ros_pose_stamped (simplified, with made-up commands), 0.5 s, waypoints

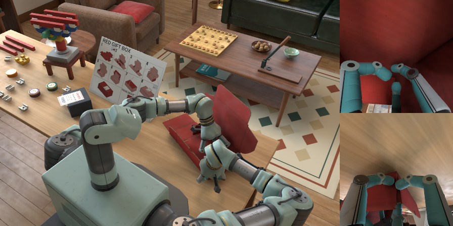R 462 -53 769, 24 22 -94, -29 95 15, 13, tips 0 -14 131, 7 3 122, -17 15 135. L 602 -12 752, -5 -46 -89, 83 47 -29, 13, tips 0 -6 143, 16 -10 109, -16 -9 108. Base. Camera -249 -412 1806, 59 46 -67, 61 -79 0
right_pose: {position: {x: 0.4620, y: -0.0533, z: 0.7687}, orientation: {x: -0.133, y: 0.977, z: 0.096, w: 0.136}}
right_gripper: {position: 0.0135}
right_thumb: {thumb_x: 0.0000, thumb_y: -0.0142, thumb_z: 0.1315}
right_index: {index_x: 0.0075, index_y: 0.0028, index_z: 0.1218}
right_middle: {middle_x: -0.0165, middle_y: 0.0147, middle_z: 0.1354}
left_pose: {position: {x: 0.6018, y: -0.0119, z: 0.7515}, orientation: {x: 0.464, y: 0.854, z: -0.219, w: 0.088}}
left_gripper: {position: 0.0129}
left_thumb: {thumb_x: 0.0000, thumb_y: -0.0056, thumb_z: 0.1428}
left_index: {index_x: 0.0163, index_y: -0.0096, index_z: 0.1086}
left_middle: {middle_x: -0.0163, middle_y: -0.0095, middle_z: 0.1083}
base: {forward: 0.0000, left: 0.0000, turn_left: 0.000}

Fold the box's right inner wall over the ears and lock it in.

right_pose: {position: {x: 0.4657, y: -0.0560, z: 0.7686}, orientation: {x: -0.267, y: 0.958, z: 0.070, w: 0.071}}
right_gripper: {position: 0.0382}
right_thumb: {thumb_x: 0.0000, thumb_y: -0.0292, thumb_z: 0.1340}
right_index: {index_x: 0.0240, index_y: 0.0139, index_z: 0.1323}
right_middle: {middle_x: -0.0291, middle_y: 0.0151, middle_z: 0.1311}
left_pose: {position: {x: 0.5989, y: -0.0124, z: 0.7408}, orientation: {x: 0.465, y: 0.854, z: -0.217, w: 0.084}}
left_gripper: {position: 0.0172}
left_thumb: {thumb_x: 0.0000, thumb_y: 0.0123, thumb_z: 0.1525}
left_index: {index_x: 0.0165, index_y: -0.0093, index_z: 0.1094}
left_middle: {middle_x: -0.0162, middle_y: -0.0093, middle_z: 0.1089}
